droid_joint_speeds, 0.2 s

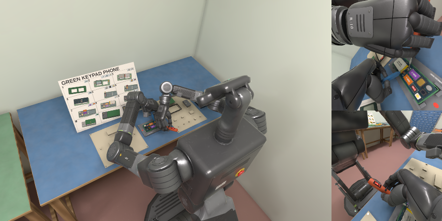R joints 58 20 -60 85 103 -100 -38, 341 -37 70, -48 -18 -86, -34 94 -1, 13, tips 15 32 124, 21 60 126, 4 60 125, -13 60 122, -28 56 109. L joints 52 12 -47 79 68 -78 -55, 500 -24 29, 15 -2 -99, 12 99 0, 2, tips 17 -35 106, 18 -58 108, 6 -45 63, -10 -43 56, -22 -42 51. Torso joints 294. Base. Camera -214 440 1015, 53 -42 -74, -54 -84 9

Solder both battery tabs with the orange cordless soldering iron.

[0.00, 0.00, 0.00, 0.00, 0.00, 0.00, 0.00, 1.00, 0.000, 0.000, 0.000, 0.000, 0.000, 0.000, 0.000, 0.000, 0.000, 0.000, 0.000, 0.000, 0.000, 0.000, 0.000, 0.07, -0.01, 0.02, -0.07, 0.04, -0.04, -0.03, 1.00, 0.000, 0.000, 0.000, 0.000, 0.000, 0.000, 0.000, 0.000, 0.000, 0.000, 0.000, 0.000, 0.000, 0.000, 0.000, 0.000, 0.000, 0.000, 0.00]
